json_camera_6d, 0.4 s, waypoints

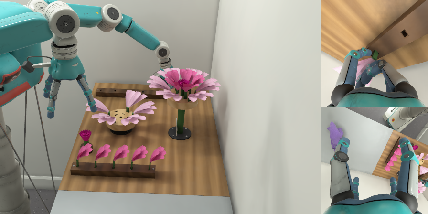R -233 -16 971, -4 85 52, 43 -45 78, 126, tips 0 -73 123, 72 0 123, 0 72 123, -72 0 123. L 56 -89 1883, 23 83 50, -97 19 13, 0, tips 0 -23 79, 19 0 123, 0 6 96, -19 0 123. Base. Camera 946, 4 -85 -52
{"right": {"position": [-0.233, -0.016, 0.971], "rotation": [-0.902, -0.256, 0.348, 0.430, -0.454, 0.780], "gripper": 0.126, "thumb": [0.000, -0.073, 0.123], "index": [0.072, 0.000, 0.123], "middle": [0.000, 0.072, 0.123], "ring": [-0.072, 0.000, 0.123]}, "left": {"position": [0.056, -0.089, 1.883], "rotation": [-0.013, 0.519, -0.854, -0.973, 0.190, 0.130], "gripper": 0.000, "thumb": [0.000, -0.023, 0.079], "index": [0.019, 0.000, 0.123], "middle": [0.000, 0.006, 0.096], "ring": [-0.019, 0.000, 0.123]}, "base": [0.000, 0.000, 0.000]}

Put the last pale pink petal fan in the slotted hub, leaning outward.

{"right": {"position": [-0.233, -0.016, 0.971], "rotation": [-0.902, -0.255, 0.349, 0.430, -0.454, 0.780], "gripper": 0.126, "thumb": [0.000, -0.073, 0.123], "index": [0.072, 0.000, 0.123], "middle": [0.000, 0.072, 0.123], "ring": [-0.072, 0.000, 0.123]}, "left": {"position": [0.057, -0.087, 1.884], "rotation": [-0.013, 0.521, -0.854, -0.972, 0.194, 0.133], "gripper": 0.000, "thumb": [0.000, -0.024, 0.085], "index": [0.008, 0.000, 0.121], "middle": [0.000, 0.013, 0.084], "ring": [-0.009, 0.000, 0.122]}, "base": [0.000, 0.000, 0.000]}
